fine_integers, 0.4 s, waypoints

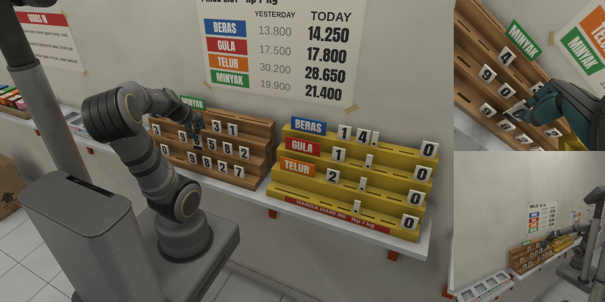R 365 159 1013, 6 0 -100, 100 -6 6, 0, tips 12 28 104, 14 43 105, 5 36 61. Base. Camera -345 -439 1585, 68 46 -57, 51 -86 -9
36531,15870,101306,22561,21264,736,0,1244,2820,10421,1402,4265,10528,548,3625,6057,0,0,0

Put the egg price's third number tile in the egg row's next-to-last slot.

40375,-329,106884,22616,21098,732,20,1265,3097,10345,1374,4367,10460,546,3624,6046,4,0,0
